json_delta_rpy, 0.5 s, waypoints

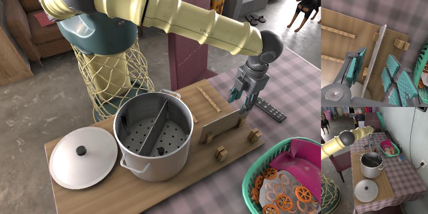R 889 48 180, 0 0 -100, 98 -21 0, 46. Camera 1077 -457 755, -49 38 -79, 64 77 -2

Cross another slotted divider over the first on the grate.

{"arm": {"position": {"x": 1.6, "y": -1.8, "z": -57.9}, "rotation": {"roll": 0.0, "pitch": 0.1, "yaw": 0.0}}}
